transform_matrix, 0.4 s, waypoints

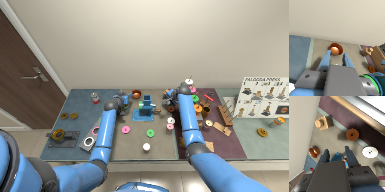R 676 -58 115, 35 29 -89, -53 -72 -44, 51. L 671 220 138, 85 -18 -49, -8 -97 22, 41. Base. Camera 106 12 844, 63 10 -77, 16 -99 0
right matrix: 0.773 -0.530 0.349 0.676 -0.627 -0.724 0.289 -0.058 0.100 -0.442 -0.891 0.115; gripper: 0.051
left matrix: 0.519 -0.076 0.852 0.671 0.148 -0.973 -0.177 0.220 0.842 0.217 -0.493 0.138; gripper: 0.041
base: 0.000 0.000 0.000

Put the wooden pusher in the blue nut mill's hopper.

right matrix: 0.814 -0.335 0.475 0.700 -0.484 -0.843 0.235 -0.062 0.322 -0.421 -0.848 0.117
left matrix: 0.578 0.239 0.780 0.691 0.534 -0.834 -0.140 0.228 0.617 0.497 -0.610 0.128; gripper: 0.036
